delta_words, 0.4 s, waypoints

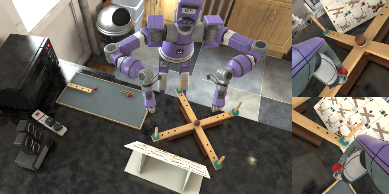R 40 1213 744, 0 100 0, 19 0 -98, 7, tips 15 32 124, 16 63 125, 6 45 63, -11 43 56. L 410 1213 751, 0 100 0, 15 0 99, 7, tips 15 -31 124, 15 -62 126, 7 -45 62, -10 -43 56. Base. Camera 1345, 1 82 57, 100 -1 0

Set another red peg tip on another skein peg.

R right 4 up 76 near 76 ccw 1 close 7t501514496i502487496m500500500r500500500 L right 65 up 80 away 2 cw 1 close 7t501485496i502515495m500500500r500500500 B500500500
